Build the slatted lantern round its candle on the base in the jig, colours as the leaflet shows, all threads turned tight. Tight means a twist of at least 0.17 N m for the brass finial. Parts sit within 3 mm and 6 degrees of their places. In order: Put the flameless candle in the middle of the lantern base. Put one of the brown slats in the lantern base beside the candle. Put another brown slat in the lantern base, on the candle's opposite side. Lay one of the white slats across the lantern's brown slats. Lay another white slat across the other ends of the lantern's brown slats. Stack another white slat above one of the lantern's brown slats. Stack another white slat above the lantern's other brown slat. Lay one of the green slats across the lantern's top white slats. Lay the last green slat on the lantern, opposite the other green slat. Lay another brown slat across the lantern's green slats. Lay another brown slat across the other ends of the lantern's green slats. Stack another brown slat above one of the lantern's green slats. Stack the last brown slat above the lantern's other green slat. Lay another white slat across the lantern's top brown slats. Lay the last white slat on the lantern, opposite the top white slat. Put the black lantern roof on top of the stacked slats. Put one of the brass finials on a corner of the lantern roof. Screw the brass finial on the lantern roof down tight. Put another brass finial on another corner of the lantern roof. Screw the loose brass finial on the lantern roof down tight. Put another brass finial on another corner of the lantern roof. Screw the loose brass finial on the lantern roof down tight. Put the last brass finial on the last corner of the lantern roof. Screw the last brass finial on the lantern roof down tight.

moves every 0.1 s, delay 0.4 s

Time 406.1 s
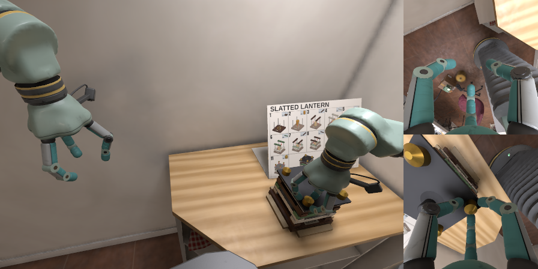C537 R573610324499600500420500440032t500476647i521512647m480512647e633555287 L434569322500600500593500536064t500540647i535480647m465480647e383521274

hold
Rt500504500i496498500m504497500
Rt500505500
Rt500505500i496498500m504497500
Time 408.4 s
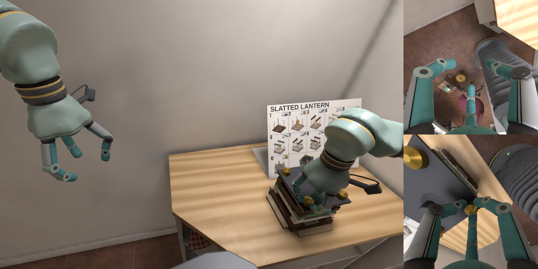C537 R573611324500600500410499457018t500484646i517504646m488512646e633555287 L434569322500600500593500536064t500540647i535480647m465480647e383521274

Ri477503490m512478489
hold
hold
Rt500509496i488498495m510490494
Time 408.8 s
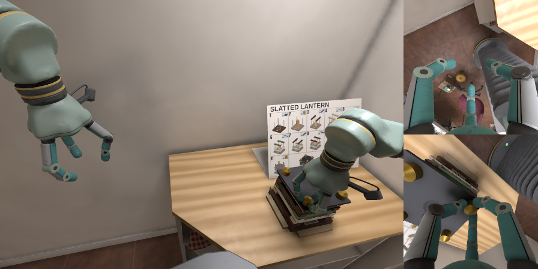C537 R573611324499600500405499469018t500484646i516504645m488512646e633555287 L434569322500600500593500536064t500540647i535480647m465480647e383521274

R499495499t500502499i498500499m502498499
R499486499t500499500i501501500m499500500
R497474499501499499500t500498500i502502500m498500500
R487461501501492499500t500497499i502502499m497501499
R476454502500484499500t500493500i505504500m494503500
R467452504500478499500i505506501m494502500
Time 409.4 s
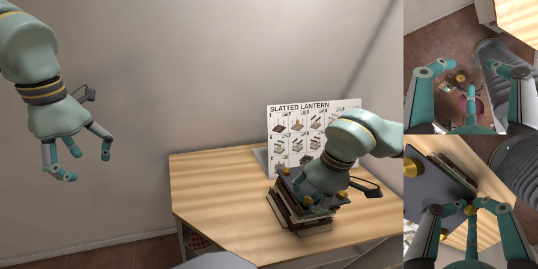C537 R573611324499600500407499464018t500483646i516504646m487512646e633555287 L434569322500600500593500536064t500540647i535480647m465480647e383521274

R464452505500476500500m495500500
R462453505500476500500t500498500i502504501
R463454504499476500500m498499500e467474544
R466458502499478500500i500502500e468473537
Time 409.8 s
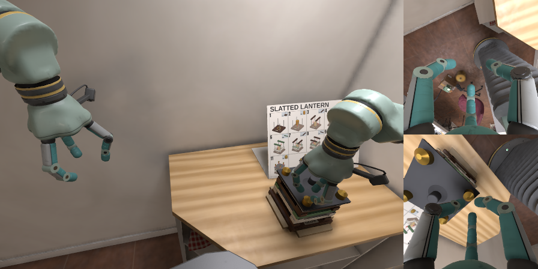C537 R569599325500600501410500456026t500479646i519506645m483514646e630553293 L434569322500600500593500536064t500540647i535480647m465480647e383521274

R471463502500481500500e472474528
R478471502500486500500
R484479501500490500500
R491488500500494500500
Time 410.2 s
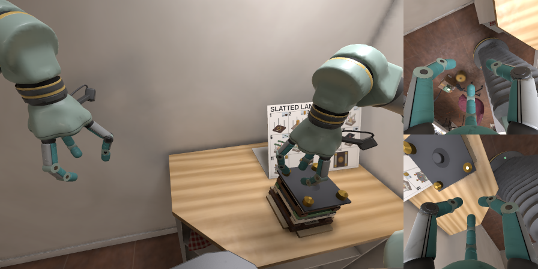C537 R556581327500600500428501430035t500474646i523512647m478514646e620546310 L434569322500600500593500536064t500540647i535480647m465480647e383521274

hold
hold
hold
hold
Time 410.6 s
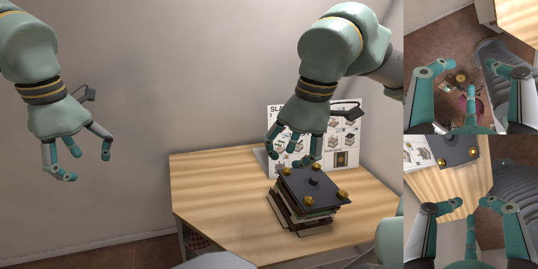C537 R548571328500600500443500418036t500474646i522513646m478513646e611537319 L434569322500600500593500536064t500540647i535480647m465480647e384521274

hold
hold
hold
hold
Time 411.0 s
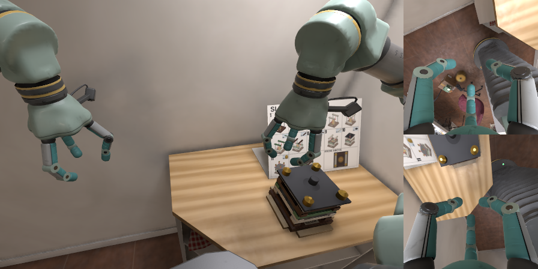C537 R546569328500600500446500416036t500474646i522513646m478513646e610537319 L434569322500600500593500536064t500540647i535480647m465480647e383521274

hold
hold
hold
hold
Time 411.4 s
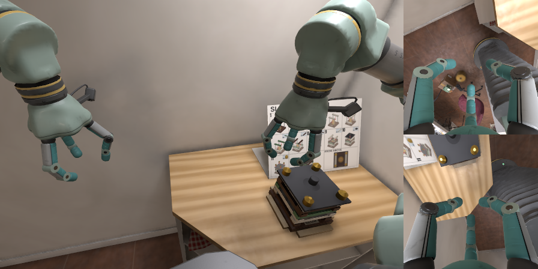C537 R546569328500600500446500416036t500474646i522513646m478513646e610537319 L434569322500600500593500536064t500540647i535480647m465480647e384521274

hold
hold
hold
hold
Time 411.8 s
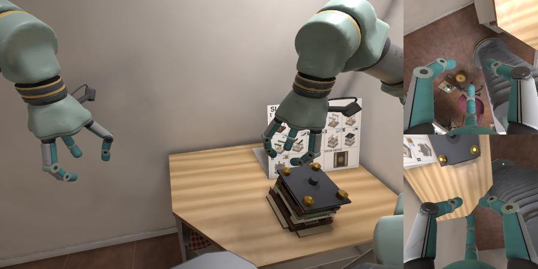C537 R546569328500600500446500416036t500474646i522513646m478513646e610537319 L434569322500600500593500536064t500540647i535480647m465480647e384521274

done
